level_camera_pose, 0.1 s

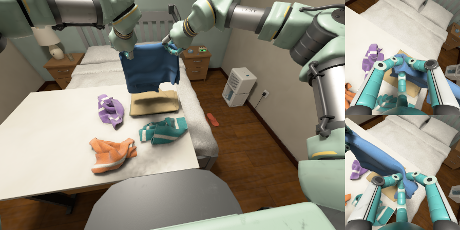R -17 225 605, -50 63 60, 86 28 43, 2, tips 0 -7 145, 11 10 145, -6 0 143. L -210 225 575, -35 66 66, 38 -55 75, 6, tips 0 13 144, 7 -1 145, -11 -8 143. Base. Head -8 48. Camera 1409, 0 75 67, 100 0 0
R496556401450563560586528543002t500500500i500500500m500500500 L448556394465566566538445575006t500500500i500500500m500500500 B500500500 E500500

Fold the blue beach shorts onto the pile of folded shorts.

R494558409449557564586525545025t500523483i471480475m528488477 L445558401464561571538440570020t500478486i469515473m525516479
